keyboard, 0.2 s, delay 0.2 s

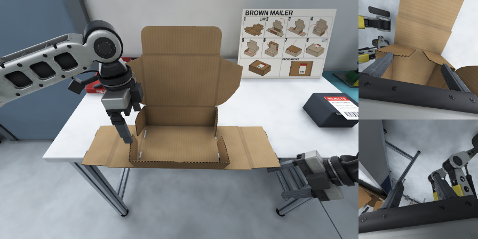R 296 463 200, -64 76 14, 45 52 -73, 70. L -128 314 303, 5 100 -1, -1 1 100, 110. Base. Head 0 45. Camera 1220, 0 71 70, 100 0 0

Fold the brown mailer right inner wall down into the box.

L> f8
